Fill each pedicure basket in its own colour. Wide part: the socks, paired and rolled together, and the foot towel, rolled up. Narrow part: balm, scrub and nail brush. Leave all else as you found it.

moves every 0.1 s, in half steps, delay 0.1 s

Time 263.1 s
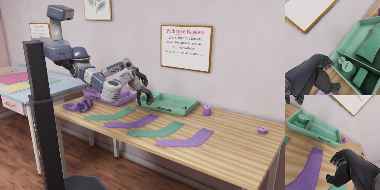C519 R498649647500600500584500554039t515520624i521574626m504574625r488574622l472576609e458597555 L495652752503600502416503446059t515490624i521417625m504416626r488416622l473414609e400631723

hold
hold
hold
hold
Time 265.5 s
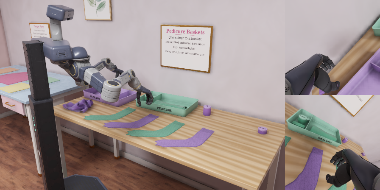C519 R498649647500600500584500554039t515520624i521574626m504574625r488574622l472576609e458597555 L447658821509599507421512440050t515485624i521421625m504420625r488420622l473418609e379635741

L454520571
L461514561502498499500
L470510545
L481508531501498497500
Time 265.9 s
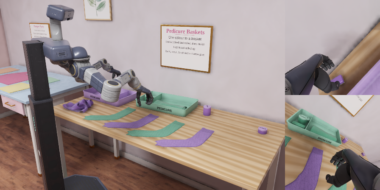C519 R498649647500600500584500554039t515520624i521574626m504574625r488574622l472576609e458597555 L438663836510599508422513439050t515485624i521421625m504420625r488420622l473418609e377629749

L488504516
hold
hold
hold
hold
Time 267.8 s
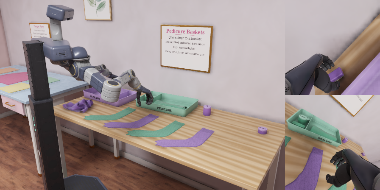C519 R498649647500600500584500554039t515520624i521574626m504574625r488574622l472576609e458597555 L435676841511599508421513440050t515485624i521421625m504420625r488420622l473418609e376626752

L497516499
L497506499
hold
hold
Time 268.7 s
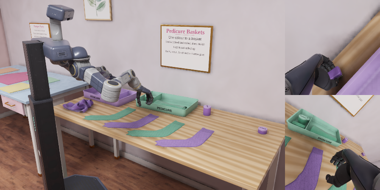C519 R498649647500600500584500554039t515520624i521574626m504574625r488574622l472576609e458597555 L435680841511599509421514440030t515476625i521432626m504432626r488432622l472430609e376625752

Lt500493498i500504499m500501499r500502499l500505500
Lt501486496i500508498m500503498
Lt501478494i500511497m500504498r500501500
Lt501480494
Li499511497m501506498l500501500
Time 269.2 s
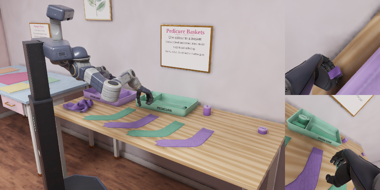C519 R498649647500600500584500554039t515520624i521574626m504574625r488574622l472576609e458597555 L435680841511599508421513440028t516475624i521432625m504432625r488433622l472435609e376625752

Lr500503499
Lt500481495i500512497
Lm500506499
hold
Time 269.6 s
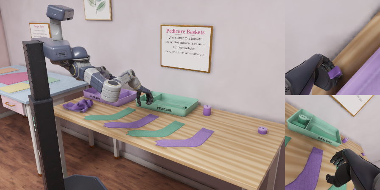C519 R498649647500600500584500554039t515520624i521574626m504574625r488574622l472576609e458597555 L435680841511599508421514440027t516474624i521432625m504433625r487433622l472436609e376625752

hold
hold
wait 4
L499478496
L499456496
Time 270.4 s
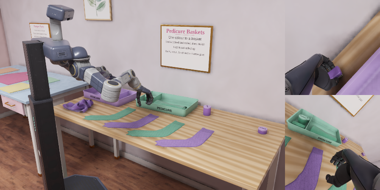C519 R498649647500600500584500554039t515520624i521574626m504574625r488574622l472576609e458597555 L435680841511599508421514440027t516475624i521433625m504433625r487433622l472436609e376625752

L499432492502502499500
L501418485
L505422463499498498500
L508438439497496499500
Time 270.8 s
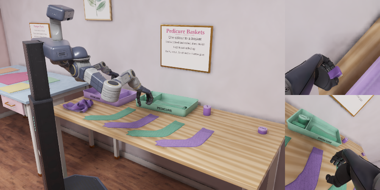C519 R498649647500600500584500554039t515520624i521574626m504574625r488574622l472576609e458597555 L435667839511599509421514441027t516475624i521433625m504433625r487433622l472436609e375627751

L511462421498496501500
L514478414499494503500
L515488409498494501500
L516490407498494501500
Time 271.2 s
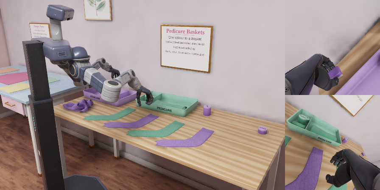C519 R498649647500600500584500554039t515520624i521574626m504574625r488574622l472576609e458597555 L437658824510599509423514437027t516475624i521433625m504433625r487433622l472436609e375637741

L516490407496494501500
L515490407498494501500t499480494i499511497r501502500
L515494407498494501500
L513498408499494503500
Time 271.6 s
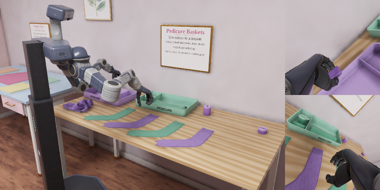C519 R498649647500600500584500554039t515520624i521574626m504574625r488574622l472576609e458597555 L441656804510599509426514434027t516475624i521433625m504433625r487433622l472436609e373644729

L511500408499494503500
L510502407498494501500
L510502407498492501500
L511502408498492501500
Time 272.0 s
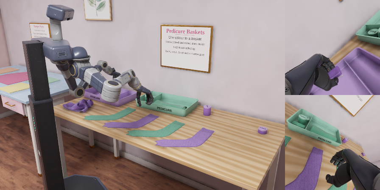C519 R498649647500600500584500554039t515520624i521574626m504574625r488574622l472576609e458597555 L444656783509599509430513430027t515475624i521433625m504433626r488433622l472436609e370649719

L511502408498494501500
L509502409498494501500
L509504409498492501500
L509508411498494501500
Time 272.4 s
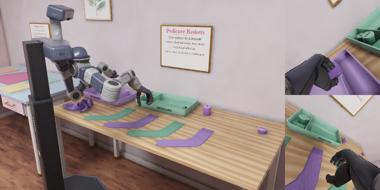C519 R498649647500600500584500554039t515520624i521574626m504574625r488574622l472576609e458597555 L447656763508599509434512426027t515475624i521433625m504433626r488433622l472436609e367652711

L507514424499496503500
L504520440499496503500
L502524460
L500526479
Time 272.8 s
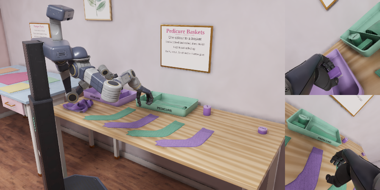C519 R498649647500600500584500554039t515520624i521574626m504574625r488574622l472576609e458597555 L449659746507599508437511423027t515475624i521433625m504433626r488433622l472436609e364653706

L499516492
hold
hold
hold
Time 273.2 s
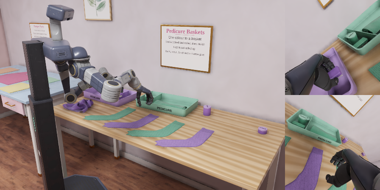C519 R498649647500600500584500554039t515520624i521574626m504574625r488574622l472576609e458597555 L449663744506599508437510423027t515475624i521433625m504433626r488433622l472436609e362654705

hold
L496500501
L495500504
hold
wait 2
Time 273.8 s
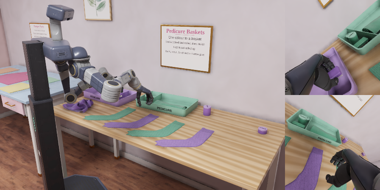C519 R498649647500600500584500554039t515520624i521574626m504574625r488574622l472576609e458597555 L449663744506599508437510423027t515475624i521433625m504433626r488433622l472436609e362654705

L498506501
L498516501
L501526502498500501500
L501532502
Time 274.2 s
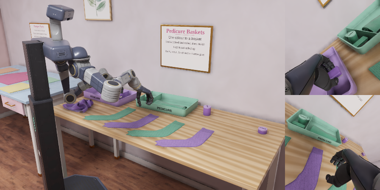C519 R498649647500600500584500554039t515520624i521574626m504574625r488574622l472576609e458597555 L449665744506599508437510423027t515475624i521433625m504433626r488433622l472436609e361654705

L501534502
L498534501
L497530499
L497524499t501481494m500506497r500504499
